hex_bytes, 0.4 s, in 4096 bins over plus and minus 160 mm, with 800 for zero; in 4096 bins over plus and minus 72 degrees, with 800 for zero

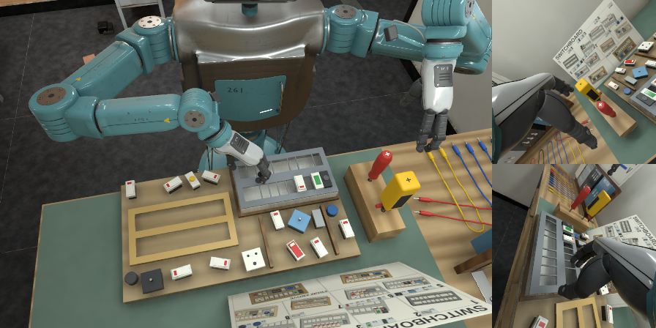R 3 738 427, 0 100 -1, 93 0 -38, 54, tips 15 12 125, 21 81 125, 4 82 125. L 347 574 445, 0 100 0, -9 0 100, 96, tips 15 12 123, 21 -106 124, 4 -106 125. Camera 854, 0 86 52, 100 0 0

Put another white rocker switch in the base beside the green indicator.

68744681480980245A6DD800800800800800800800800800801800800800800800000800800800800800800800800800
